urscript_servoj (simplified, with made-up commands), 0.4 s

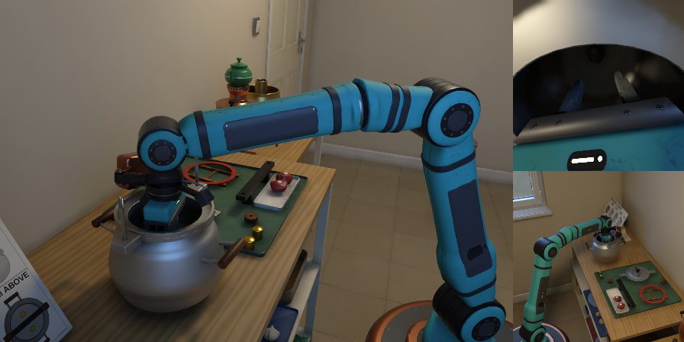R joints -27 17 82 0 80 19, 749 353 101, 0 0 -100, -14 99 0, 56. Camera 414 994 601, 22 -88 -42, -97 -26 4
servoj([-0.4751, 0.3042, 1.4304, -0.0038, 1.4021, 0.3379])
rq_move(124)

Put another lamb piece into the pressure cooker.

servoj([-0.4760, 0.3019, 1.3910, -0.0039, 1.4434, 0.3389])
